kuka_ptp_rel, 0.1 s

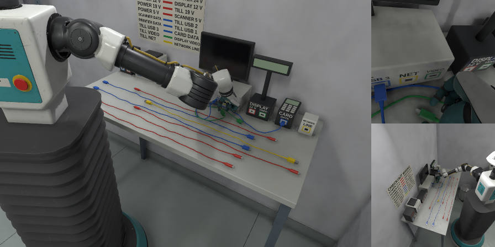R joints -19 67 85 45 -46 84, 365 -638 35, 21 28 -94, 35 -92 -20, 15, tips 15 26 124, 15 68 125, 6 43 73, -10 40 66, -21 39 59. Torso joints 433. Base. Camera -674 -466 695, 81 1 -59, 3 -100 3

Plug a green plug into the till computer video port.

PTP_REL {A1 0.84, A2 -1.09, A3 -0.67, A4 -0.55, A5 -0.20, A6 -0.91}
GRIP(12.8)
SET_index({index_x 0.1, index_y 1.0, index_z 0.0})
